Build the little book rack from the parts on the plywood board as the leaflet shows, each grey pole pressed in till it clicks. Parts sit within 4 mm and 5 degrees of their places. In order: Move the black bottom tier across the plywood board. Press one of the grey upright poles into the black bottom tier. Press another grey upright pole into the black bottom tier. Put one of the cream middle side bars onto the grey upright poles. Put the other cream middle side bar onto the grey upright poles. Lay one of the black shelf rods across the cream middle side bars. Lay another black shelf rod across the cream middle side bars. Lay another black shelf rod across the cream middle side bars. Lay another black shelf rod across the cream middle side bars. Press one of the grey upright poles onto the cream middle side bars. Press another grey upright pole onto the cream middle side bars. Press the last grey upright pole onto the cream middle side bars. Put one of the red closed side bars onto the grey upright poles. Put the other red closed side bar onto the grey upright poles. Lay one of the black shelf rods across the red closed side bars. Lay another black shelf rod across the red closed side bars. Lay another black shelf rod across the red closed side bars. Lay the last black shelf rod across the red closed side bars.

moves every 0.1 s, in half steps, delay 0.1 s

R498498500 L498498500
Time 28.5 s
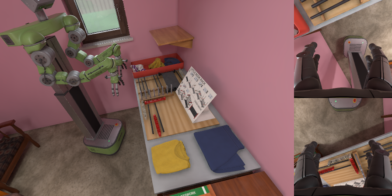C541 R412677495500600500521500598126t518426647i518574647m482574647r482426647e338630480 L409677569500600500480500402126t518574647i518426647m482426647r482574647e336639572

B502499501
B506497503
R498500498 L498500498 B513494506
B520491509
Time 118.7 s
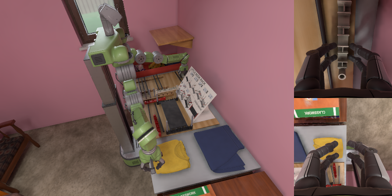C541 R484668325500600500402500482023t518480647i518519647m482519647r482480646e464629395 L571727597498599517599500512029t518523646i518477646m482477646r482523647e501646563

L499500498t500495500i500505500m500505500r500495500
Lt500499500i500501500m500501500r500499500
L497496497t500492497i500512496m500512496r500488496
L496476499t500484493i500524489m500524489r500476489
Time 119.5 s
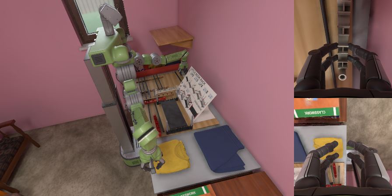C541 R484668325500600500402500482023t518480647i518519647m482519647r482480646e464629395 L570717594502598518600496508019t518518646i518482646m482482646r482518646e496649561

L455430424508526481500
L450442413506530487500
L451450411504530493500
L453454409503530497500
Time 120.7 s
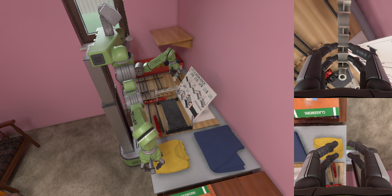C541 R484668325500600500402500482023t518480647i518519647m482519647r482480646e464629396 L543685539526595515585485449019t518517646i518482646m482482646r482518646e458658538

L461466399499530502500e486494477
L461468399499528502500e492498477
L463470400498528501500e497498474
L463472398498528501500e497492474
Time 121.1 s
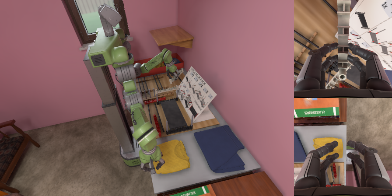C541 R484668325500600500402500482023t518480647i518519647m482519647r482480646e464629396 L536678517528595510572485432019t518517646i518482646m482482646r482518646e454656533

L466474396498528499500e500488471
L466476394498528499500
L468480395498526501500
L471484394498526501500
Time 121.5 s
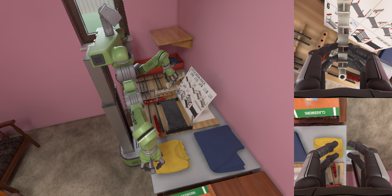C541 R484668325500600500402500482023t518480647i518519647m482519647r482480646e464629396 L529673495530595503557485420019t518518646i518482646m482482646r482518646e454654528

L473486394498524501500
L475490393498524499500
L479494392498524499500
L482498391498522499500
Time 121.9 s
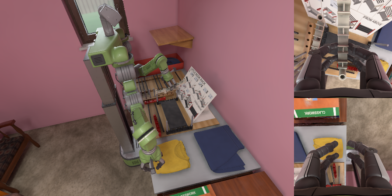C541 R484668325500600500402500482023t518480647i518519647m482519647r482480646e464629396 L524671472529596498543485411019t518518646i518482646m482482646r482518646e456651519

L484502391498520501500
L488506392498520501500
L490512391499518502500
L495516390501516502500
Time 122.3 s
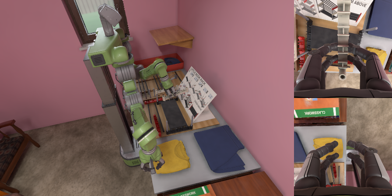C541 R484668325500600500402500482023t518480647i518519647m482519647r482480646e464629396 L522672449527596494529485406019t518518646i518482646m482482646r482518646e460649507

L498520391505514506500
L504526395508512509500
L507530398512510510500
L509534411512508510500
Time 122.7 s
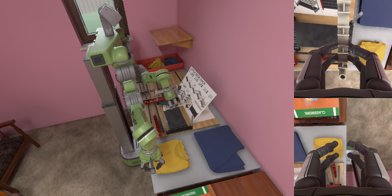C541 R484668325500600500402500482023t518480647i518519647m482519647r482480646e464629396 L522677426521598498521493402019t518518646i518482646m482482646r482518646e466643491

L509536428508506507500
L504538457503504503500
L501536482
L501524498498500499500
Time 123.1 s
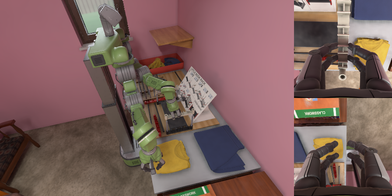C541 R484668324500600500402500482023t518480647i518519647m482519647r482480646e464629396 L523685413517599504517501401019t518518646i518482646m482482646r482518646e472633477

hold
hold
hold
hold
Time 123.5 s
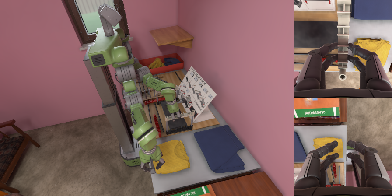C541 R484668325500600500402500482023t518480647i518519647m482519647r482480646e464629396 L523687413517599503517500401019t518517646i518482646m482482646r482518646e472634476

hold
hold
L498498506
hold
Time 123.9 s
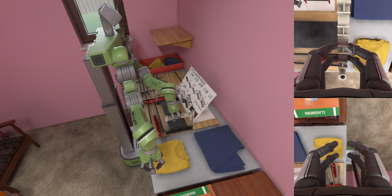C541 R484668325500600500402500482023t518480647i518519647m482519647r482480646e464629396 L523687413517599503517500401019t518518646i518482646m482482646r482518646e472634476

hold
hold
L498506501499500502500
L498514501
L497520503
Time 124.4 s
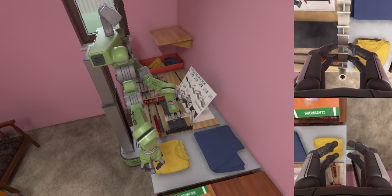C541 R484668325500600500402500482023t518480647i518519647m482519647r482480646e464629396 L524687413517599503517500402019t518517646i518482646m482482646r482518646e472634476

L497520503500500500500
L497520503
L497520503
L498510501
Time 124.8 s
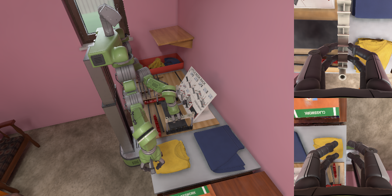C541 R484668325500600500402500482023t518480647i518519647m482519647r482480646e464629396 L524692413515599503517501401019t518518646i518482646m482482646r482518646e472636476

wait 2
Lt500484494i500523490m500524490r500477490
Lt500495498i500508497m500508497r500492497
L497496503t500501500i500499500m500499500r500501500
L497492503t500501500i500499500m500499500r500501500
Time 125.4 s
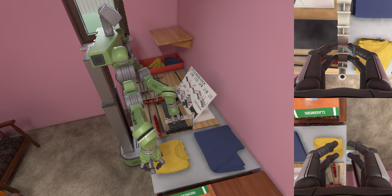C541 R484668325500600500402500482023t518480647i518519647m482519647r482480646e464629396 L524694413516599503517500402020t518518646i518481646m482481646r482518646e472636476

L498470501t500502500i500499500m500499500r500501500
L497448503t500502500i500499500m500499500r500502500
L498434522496494499500t500503500i500497500m500497500r500503500
L501436548495488496500r500503500
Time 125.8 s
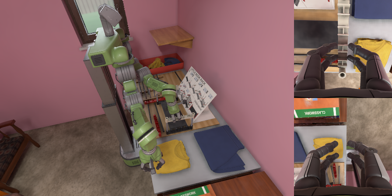C541 R484668325500600500402500482023t518480647i518519647m482519647r482480646e464629396 L524688413516599503517500402025t518521646i518479646m482479646r482520646e472634476

L506450581489480495500t500502500m500497500r500503500
L509464605485472494500t500502500i500498500
L511482618488468497500r500502500
L513492620494468500500m500499500
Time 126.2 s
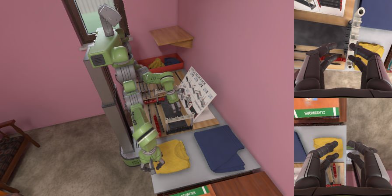C541 R484668325500600500402500482023t518480647i518519647m482519647r482480646e464629396 L525677427519598497530491405031t518523646i518476646m482476646r482524646e470641488

L515500619497466503500
L516504617499466504500
L514506617501466504500
L513506618499466504500
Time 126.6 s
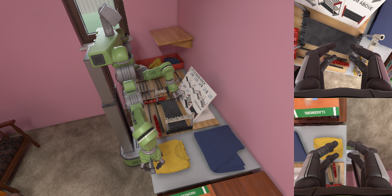C541 R484668325500600500402500482023t518480647i518519647m482519647r482480646e464629396 L528676451520598497551487415033t518524646i518475646m482475646r482525646e467648504

L515506621499466504500
L515508621499468504500
L515510619499468504500
L517510620499466504500
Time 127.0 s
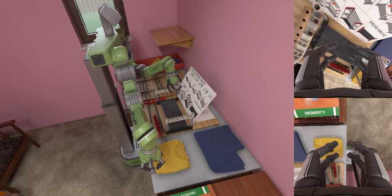C541 R484668325500600500402500482023t518480647i518519647m482519647r482480646e464629396 L531678475518598499570486430033t518524646i518475646m482475646r482525646e464651517

L518510618499466502500
L518510618498468501500
L518512618498468501500
L518514618498468501500
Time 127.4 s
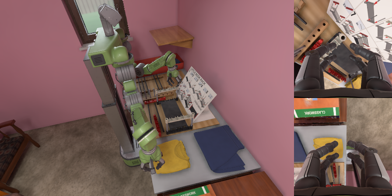C541 R484668325500600500402500482023t518480647i518519647m482519647r482480646e464629396 L535680499517599500584486448033t518524646i518475646m482475646r482525646e462654527

L520514618499468502500
L523516615500470500500
L525520614498470499500
L528524610498472499500
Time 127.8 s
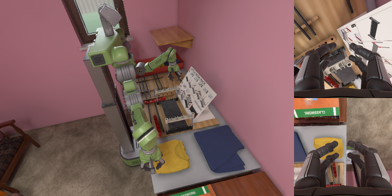C541 R484668325500600500402500482023t518480647i518519647m482519647r482480646e464629396 L539683523515599502594486469033t518524646i518475646m482475646r482525646e463656535

L533530608498474499500
L538536605500474500500
L539540603501476498500
L537542600499476498500
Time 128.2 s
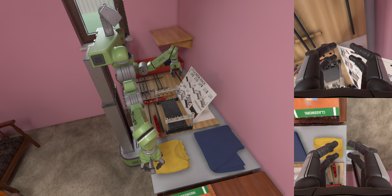C541 R484668325500600500402500482023t518480647i518519647m482519647r482480646e464629395 L547689546514599503598486488033t518524646i518475646m482475646r482525646e468660542

L536548598499476498500
L537552596498478499500
L535560594497478503500
L536564585495480509500
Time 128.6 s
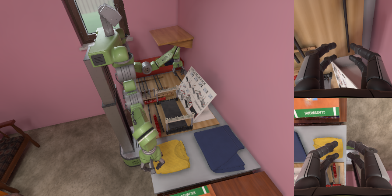C541 R484668325500600500402500482023t518480647i518519647m482519647r482480646e464629395 L554698564514599504599486503033t518524646i518475646m482475646r482525646e475663549

L529570571497484512500
Re500502500 L520570552497488512500e540478528
L510562530498492508500
L504546514
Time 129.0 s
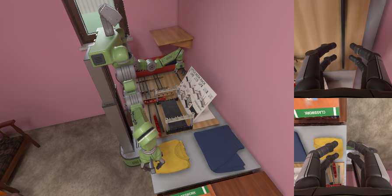C541 R484668325500600500402500482023t518480647i518519647m482519647r482480646e464629395 L560714581504600501598496517033t518524646i518475646m482475646r482525646e485660557

L499526502
L498508499501500498500
hold
hold
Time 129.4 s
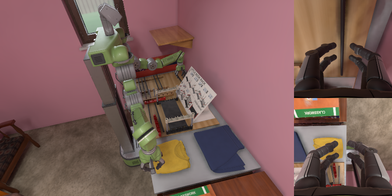C541 R484668325500600500402500482023t518480647i518519647m482519647r482480646e464629395 L561720583503600501598497519033t518524646i518475646m482475646r482525646e486660558

hold
hold
hold
L498500499
hold
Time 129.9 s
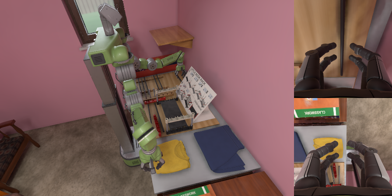C541 R484668325500600500402500482023t518480647i518519647m482519647r482480646e464629395 L561720583503600501598497519033t518524646i518475646m482475646r482525646e486660558

hold
hold
L498504501t500496500i500504500m500505500r500495500
L495508503t500490500i500510500m500510500r500490500
L495512503t500496499i500507498m500507498r500493498
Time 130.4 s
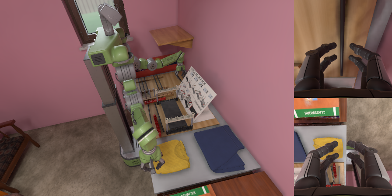C541 R484668325500600500402500482023t518480647i518519647m482519647r482480646e464629395 L561721583503600501598497519029t518522646i518477646m482477646r482523646e486660558

L496514501t500500501i500500501m500501500r500500501
L498518501t500498501i500502501m500503501r500497501
L499518502r500498501
L498518501t500497500i500503500m500502500r500498500
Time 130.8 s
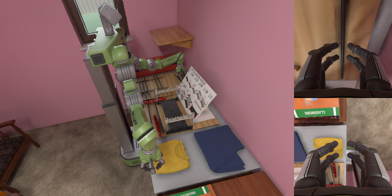C541 R484668325500600500402500482023t518480647i518519647m482519647r482480646e464629395 L561724583503600501598497519020t518518647i518482647m482483647r482518647e486661558

L498516501t500490496i500515494m500514494r500486494
L498514501t500499500i500502500m500501500r500498500
L498512501t500494498i500509497m500510497r500491497
L498512501t500504502i500495503m500495503r500505503
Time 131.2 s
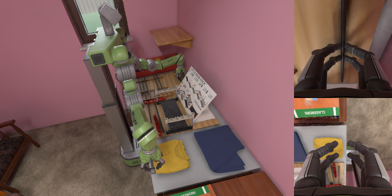C541 R484668325500600500402500482023t518480647i518519647m482519647r482480646e464629395 L561728583503600501598497519006t518512645i518490645m482490645r482510645e486662558

L498510501m500495502
L498512501i500494502m500494502r500505502
L499510502m500496501r500503501
Lr500501500
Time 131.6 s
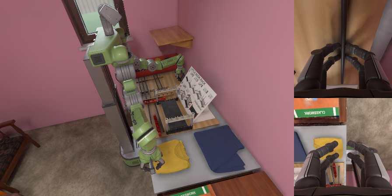C541 R484668325500600500402500482023t518480647i518519647m482519647r482480646e464629395 L561729583504600501598496519012t518514647i518486646m482486646r482514647e486662558

Li500498501
Li500498501
hold
Lt500497500i500501501m500501501r500497500
Lt500494500i500504501m500504501r500495500
Lr500495500
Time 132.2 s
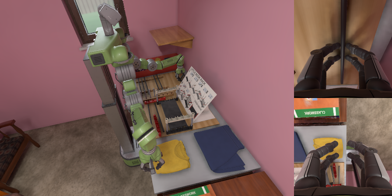C541 R484668325500600500402500482023t518480647i518519647m482519647r482480646e464629395 L561729583503600501598496519011t518513647i518486646m482486646r482514647e486662558

Lt500499500i500505500m500505500r500494500
Lt500496498i500505498m500505498r500495498
Lt500488495i500515493m500515493r500485493
Lt500482491i500524488m500524488r500476487
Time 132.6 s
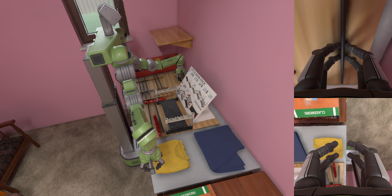C541 R484668325500600500402500482023t518480647i518519647m482519647r482480646e464629395 L561729583503600501598497519007t518511647i518487647m482487647r482511647e486662559

Lt500481490i500527486m500526486r500475486
L496506501t500482491
L496492501t500483491i500526487
L498476501
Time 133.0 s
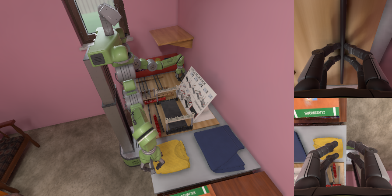C541 R484668325500600500402500482023t518480647i518519647m482519647r482480646e464629395 L561729583503600501598496519004t518509646i518488646m482488646r482509646e486662558

L499462502
L498458501
L496470499
hold
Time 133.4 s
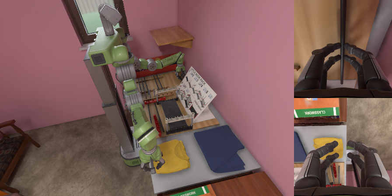C541 R484668325500600500402500482023t518480647i518519647m482519647r482480646e464629395 L561723583504600501598496519004t518509646i518488646m482488646r482509646e485661558

hold
hold
hold
L482476497501500498500
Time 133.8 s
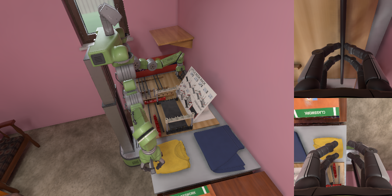C541 R484668325500600500402500482023t518480647i518519647m482519647r482480646e464629395 L561722583503600501598497519004t518509646i518488646m482488646r482509646e486661558

L464452489504500495500
L447430482506500487500
L435420479507502483500
L431412480507502483500
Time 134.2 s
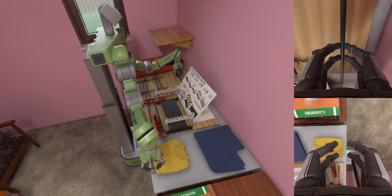C541 R484668325500600500402500482023t518480647i518519647m482519647r482480646e464629395 L554711580510599504598489519004t518509646i518488646m482488646r482509646e478664555

L432412476506500485500
L440416464505500491500
L447424445
L462438422498502501500
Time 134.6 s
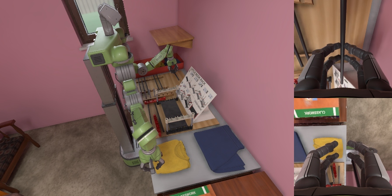C541 R484668325500600500402500482023t518480647i518519647m482519647r482480646e464629395 L541694574520598508596479517004t518509646i518488646m482488646r482509646e463666550

L474452405
L483466395496500501500
L490474391494500500500
L496480391
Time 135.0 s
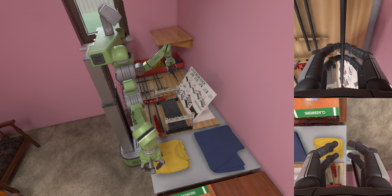C541 R484668325500600500402500482023t518480647i518519647m482519647r482480646e464629395 L536684554520598507596479517004t518509646i518488646m482488646r482509646e457662544

L499484389494502500500
L501488388494502500500
L501490388493500502500
L503490388493500502500
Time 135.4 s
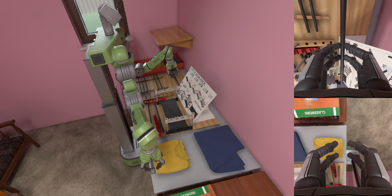C541 R484668325500600500402500482023t518480647i518519647m482519647r482480646e464629395 L537682530520598503597480517004t518509646i518488646m482488646r482509646e458660538

L503490390
L503492390494502500500
L501492390494502500500
L501492388494500500500
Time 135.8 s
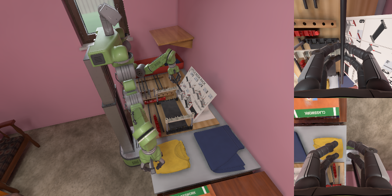C541 R484668325500600500402500482023t518480647i518519647m482519647r482480646e464629396 L538680510519598501597482518004t518509646i518488646m482488646r482509646e463658530

L503492390496500501500
L503494390496502505500
L503496388499500510500
L505498391504500514500
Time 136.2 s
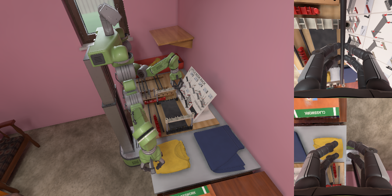C541 R484668325500600500402500482023t518480647i518519647m482519647r482480646e464629396 L539679486516599498597484517004t518509646i518488646m482488646r482509646e470655520

L506502393508500517500
L505506404506500514500
L502510421505500510500
L500518450
